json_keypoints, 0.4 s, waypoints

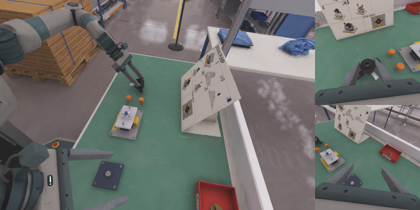R 619 -98 187, 57 42 -71, 59 -81 0, 110. L 554 438 58, 66 -8 -74, -11 -99 0, 57. Base. Camera 714 -188 590, -4 66 -75, 98 16 8
{"right": {"points": [550.8, -148.6, 271.6, 580.7, -46.1, 186.6, 657.8, -150.8, 186.9]}, "left": {"points": [474.5, 447.0, 147.5, 549.7, 399.6, 58.2, 558.6, 476.0, 58.1]}, "base": [0.0, 0.0, 0.000]}

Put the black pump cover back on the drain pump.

{"right": {"points": [550.5, -148.8, 271.8, 580.4, -46.2, 186.8, 657.5, -150.9, 187.1]}, "left": {"points": [478.0, 409.1, 227.1, 545.3, 354.9, 137.2, 563.2, 420.6, 136.8]}}
